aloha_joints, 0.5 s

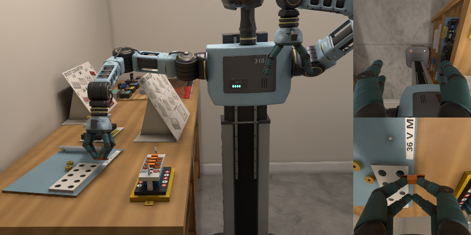R joints 70 112 -83 112 -90 60 97, 363 -535 925, 29 -3 -96, 10 100 0, 15, tips 19 -16 131, 19 16 131, -19 7 128, -19 -8 128. L joints 136 40 -92 115 -46 99 -11, 308 101 1187, 0 0 -100, 0 -100 0, 112, tips 19 66 131, 19 -66 131, -19 -66 131, -19 66 131. Torso joints 687. Base. Camera 1532 -134 1390, -96 -10 -28, -9 99 -5
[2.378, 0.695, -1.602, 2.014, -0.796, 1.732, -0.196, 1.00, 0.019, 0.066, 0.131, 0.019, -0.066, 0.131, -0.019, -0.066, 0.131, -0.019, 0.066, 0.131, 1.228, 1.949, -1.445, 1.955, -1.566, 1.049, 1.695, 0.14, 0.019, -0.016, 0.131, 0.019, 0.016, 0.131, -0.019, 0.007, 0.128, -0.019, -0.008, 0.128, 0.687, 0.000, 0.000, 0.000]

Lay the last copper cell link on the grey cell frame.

[2.379, 0.695, -1.602, 2.015, -0.795, 1.732, -0.195, 1.00, 0.019, 0.066, 0.131, 0.019, -0.066, 0.131, -0.019, -0.066, 0.131, -0.019, 0.066, 0.131, 1.258, 1.567, -1.225, 1.965, -1.693, 1.332, 2.032, 0.00, 0.019, -0.008, 0.128, 0.019, 0.004, 0.127, -0.019, 0.005, 0.128, -0.019, -0.006, 0.128, 0.687, 0.000, 0.000, 0.000]
